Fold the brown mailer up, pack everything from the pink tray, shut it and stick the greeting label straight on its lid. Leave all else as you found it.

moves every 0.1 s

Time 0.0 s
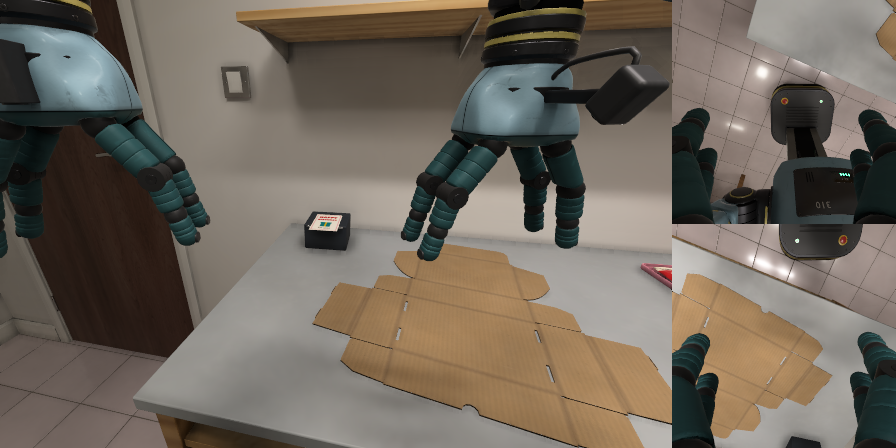C522 R531523311500600500401500483112t519434631i519566631m481566631r481434631e583501264 L450519304500600500599500517112t519566631i519434631m481434631r481566631e411501249 E490523

R500500499 L500500499
R500498499 L500498499
R500494499e499494501 L500494499e500495501
R500488499e500488501 L500488499e500488500
R500481499e500481501 L500481498e499481500
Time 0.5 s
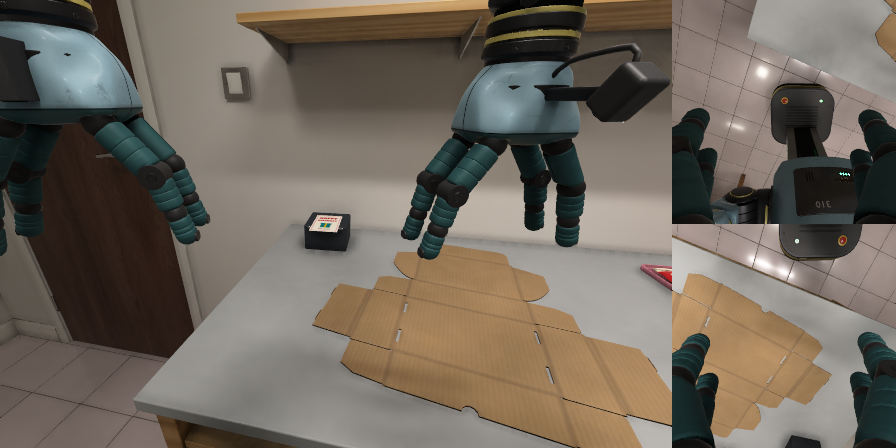C522 R531523311500600500401500483112t519434631i519566631m481566631r481434631e583500264 L450519304500600500599500517112t519566631i519434631m481434631r481566631e412501250 E490523

R500475498e499476501 L500475498e500476500
R500469498e497473500 L500469498e503473501
R500468499e497472500 L500468499e503473502
R500469499e497472500 L500469499e503473501
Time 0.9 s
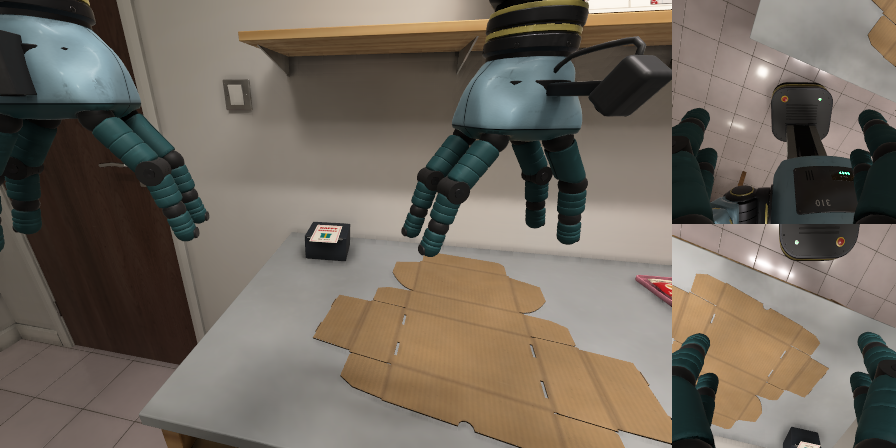C522 R531522311500600500401500483112t519434631i519566631m481566631r481434631e582499264 L450518304500600500599500517112t519566631i519434631m481434631r481566631e412500250 E490523

R500471499e498473501 L500471499e502473501
R500472499e499473501 L500472499e502473500
R500474499e500474501 L500474499e500474501
R500473499e500474501 L500473499e500474501
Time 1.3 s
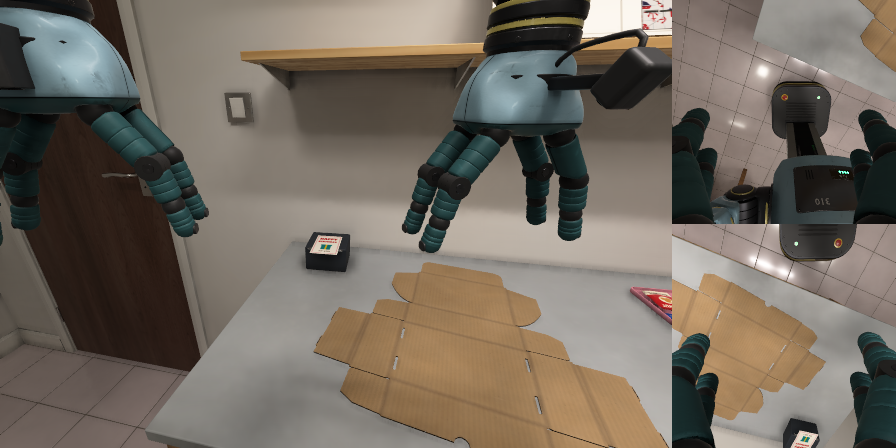C522 R531522311500600500401500483112t519434631i519566631m481566631r481434631e582500264 L450517304500600500599500517112t519566631i519434631m481434631r481566631e413501250 E490523

R500473499e500473501 L500473499e500473501
R499472499e499472501 L500472499e500472500
R499472498e500472500 L500472498e500473501
R500472498e500472500 L500472498e500473501
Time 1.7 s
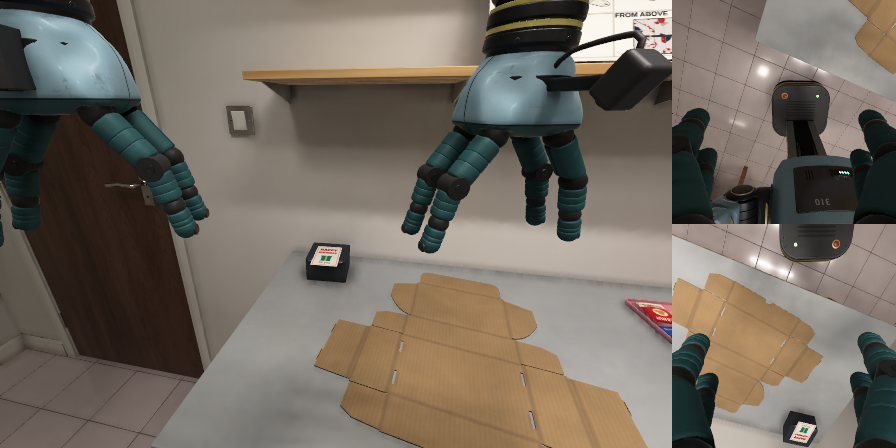C522 R531522311500600500401500483112t519434631i519566631m481566631r481434631e582500264 L450517304500600500599500517112t519566631i519434631m481434631r481566631e413501250 E490523

R500473498e500473500 L499473499e499474501
R500473499e500473501 L499473499e500474501
R500473499e500473501 L500473499e500474501
R500473499e500473501 L500473499e500473501
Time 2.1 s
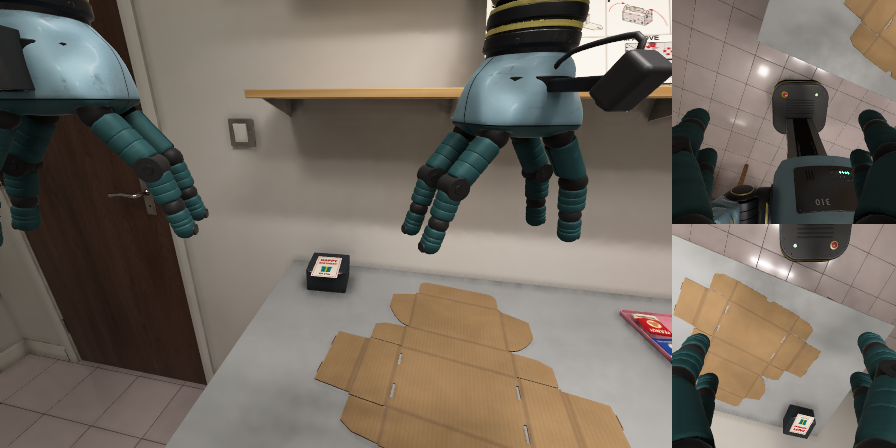C522 R531522311500600500401500483112t519434631i519566631m481566631r481434631e582500264 L450517304500600500599500517112t519566631i519434631m481434631r481566631e412501250 E490523

R500473499e500473501 L500473498e500473501
R500474499e500473501 L500474498e499474501
R500477499e502474501 L500478498e497474500
R500483498e502479501 L500484499e497479500
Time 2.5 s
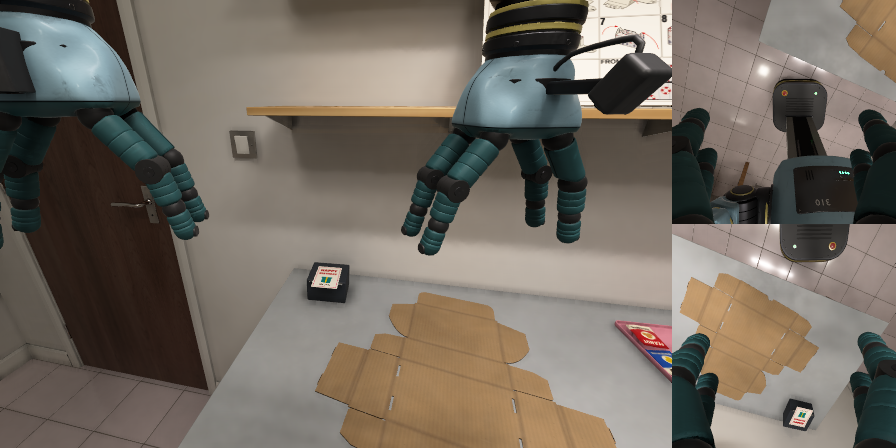C522 R531522311500600500401500483112t519434631i519566631m481566631r481434631e582500264 L450518304500600500599500517112t519566631i519434631m481434631r481566631e412501250 E490523

L500490499
hold
R500498499
hold
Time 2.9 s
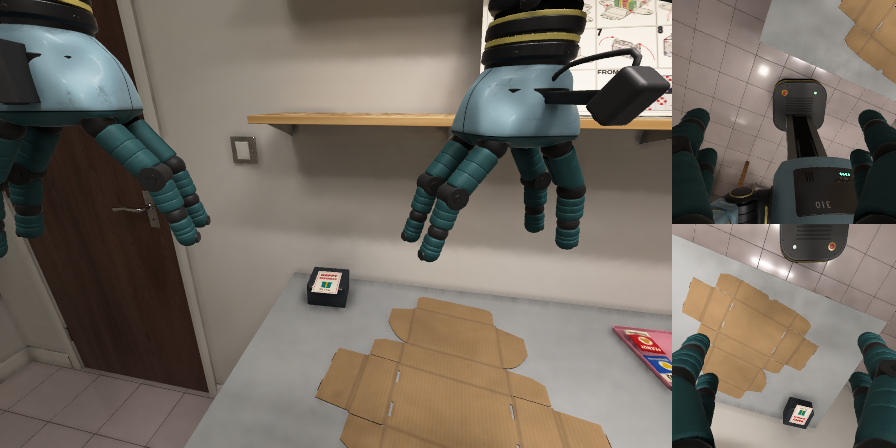C522 R531523311500600500401500483112t519434631i519566631m481566631r481434631e583501264 L450519304500600500599500517112t519566631i519434631m481434631r481566631e412501249 E490523

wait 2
E495503
E474514
E442531
E409548
